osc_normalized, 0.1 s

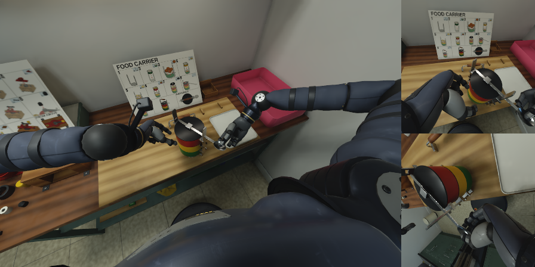R 329 -175 171, -54 84 -7, 26 9 -96, 6, tips 15 31 124, 23 54 125, 7 49 125, -10 43 56, -22 42 51. L 390 -7 223, -10 -62 -78, -96 -16 24, 29, tips 15 -17 124, 15 -77 125, 7 -44 74, -10 -40 66, -22 -39 60. Head -19 56. Camera 117 -23 619, 53 -18 -83, -33 -95 0

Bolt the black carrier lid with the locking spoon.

[0.007, 0.001, 0.000, 0.000, 0.000, 0.000, 1.00, 0.000, 0.000, 0.000, 0.000, 0.000, 0.000, 0.000, 0.000, 0.000, 0.000, 0.000, 0.000, 0.000, 0.000, 0.000, 0.000, 0.000, 0.000, 0.000, 0.000, 0.000, 0.40, 0.000, 0.000, 0.000, 0.000, 0.000, 0.000, 0.000, 0.000, 0.000, 0.000, 0.000, 0.000, 0.000, 0.000, 0.000, 0.000, 0.000]
